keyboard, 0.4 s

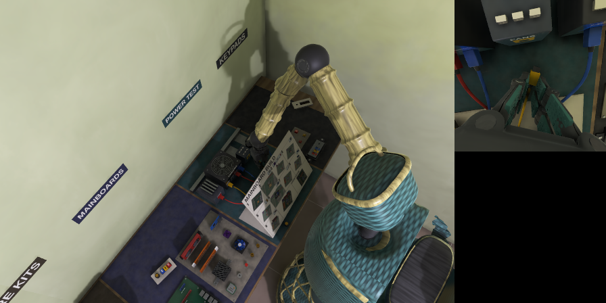R 7 1467 828, 0 100 -1, 87 0 49, 16. Base. Camera 1513, -10 85 53, 99 11 0

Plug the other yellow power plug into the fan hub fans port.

> a3 r5 w11 q16 x15
